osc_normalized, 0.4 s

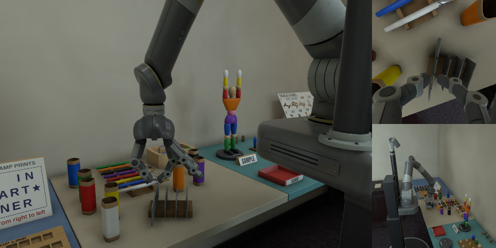R 355 345 110, 0 0 -100, -34 -94 0, 11, tips 0 -19 176, 30 123 159, 0 16 178, -30 122 159. Base. Camera -312 592 403, 87 -45 -20, -46 -89 0

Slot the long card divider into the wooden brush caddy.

[-0.036, 0.041, -0.053, 0.008, 0.008, -0.180, 0.85, 0.000, 0.000, 0.000, 0.000, 0.000, 0.000, 0.000, 0.000, 0.000, 0.000, 0.000, 0.000, 0.000, 0.000, 0.000]
